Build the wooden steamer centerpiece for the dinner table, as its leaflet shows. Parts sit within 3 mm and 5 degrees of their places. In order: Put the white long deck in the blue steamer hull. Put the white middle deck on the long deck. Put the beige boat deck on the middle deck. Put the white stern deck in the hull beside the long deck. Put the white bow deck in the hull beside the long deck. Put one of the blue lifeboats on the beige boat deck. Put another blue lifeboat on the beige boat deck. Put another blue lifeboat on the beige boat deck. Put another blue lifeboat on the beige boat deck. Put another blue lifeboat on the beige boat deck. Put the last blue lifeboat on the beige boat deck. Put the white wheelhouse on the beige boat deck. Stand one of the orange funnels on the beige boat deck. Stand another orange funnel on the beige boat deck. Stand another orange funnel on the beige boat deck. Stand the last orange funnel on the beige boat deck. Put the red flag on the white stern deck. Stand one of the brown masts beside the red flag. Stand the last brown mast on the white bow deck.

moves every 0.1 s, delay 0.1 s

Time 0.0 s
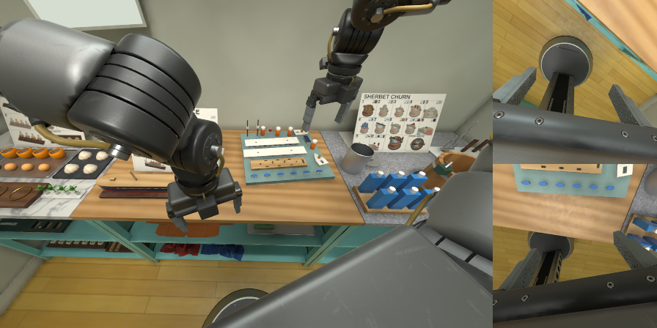C546 R558569358500600500593500536110e605491316 L482591296500600500593500536110e423501290 E478546

hold
B500500502
B501500509
B502500518
B503500527
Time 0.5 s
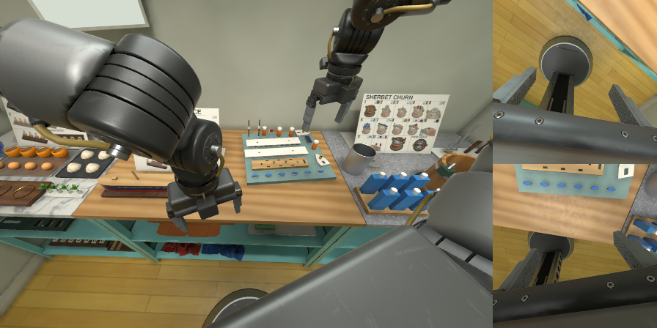C546 R558569358500600500593500536110e605491315 L482591296500600500593500536110e423501291 E478546

R497500501 L498500500 B504500536
B505500544
B506500552
B507500558
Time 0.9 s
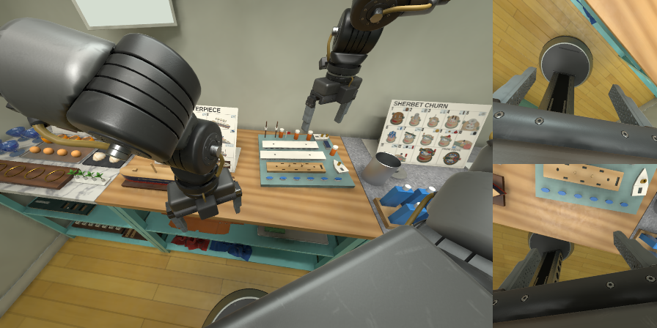C546 R558569358500600500593500536110e606491314 L482591296500600500593500536110e424501291 E478546

L499500500 B507500565
R498500500 B508501570
B509501575
B509501578
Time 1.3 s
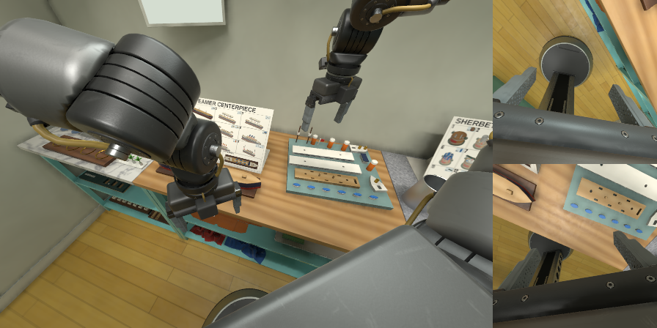C546 R558569358500600500593500536110e607491313 L482591296500600500593500536110e425501292 E478546

B509501581
B509501583
B509501583
B510501584
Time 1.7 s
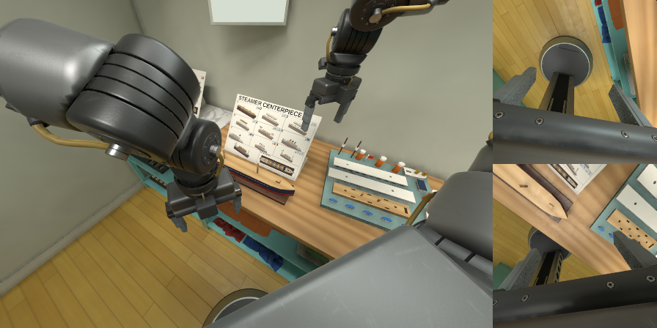C546 R558569358500600500593500536110e607491313 L482591296500600500593500536110e425501292 E478546

L499500499 B510501582
B509501579
B508501576
B508501572
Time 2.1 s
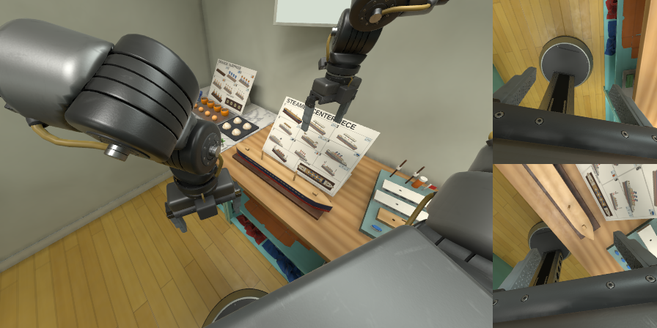C546 R558569358500600500593500536110e607491313 L482591296500600500593500536110e425501292 E478546

B508501568
B507501561
B506501555
L501500500 B505500547
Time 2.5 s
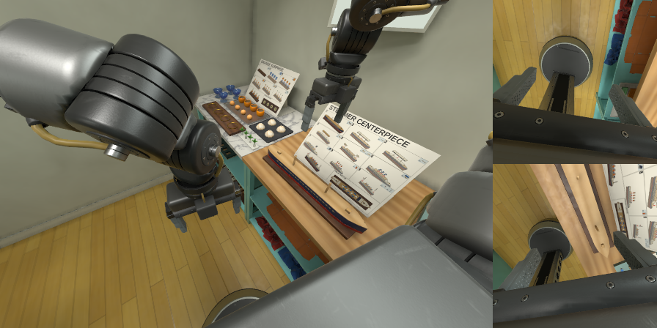C546 R558569358500600500593500536110e606491314 L482591296500600500593500536110e425501291 E478546

R502499499 B505500540
B504500532
B502500523
R501500499 L501500500 B501500514
